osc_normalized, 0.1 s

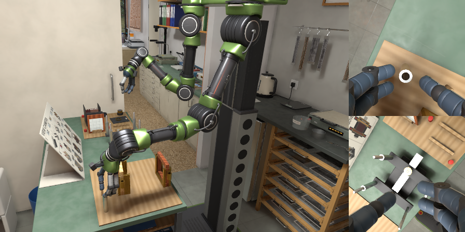R 431 -331 1184, 25 0 -97, -74 -64 -19, 26, tips 0 -22 145, 12 21 146, -12 21 147. L 648 266 977, 23 8 -97, 34 -94 0, 29, tips 0 24 145, 12 -23 147, -12 -23 147. Base. Camera 723 1063 1605, -37 -85 -38, -92 39 4

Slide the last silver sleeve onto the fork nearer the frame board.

[0.000, 0.000, 0.000, 0.000, 0.000, 0.000, 0.59, 0.000, 0.000, 0.000, 0.000, 0.000, 0.000, 0.000, 0.000, 0.000, 0.003, 0.000, -0.038, -0.001, 0.003, 0.000, 0.53, 0.000, 0.000, 0.000, 0.000, 0.000, 0.000, 0.000, 0.000, 0.000, 0.000, 0.000, 0.000]
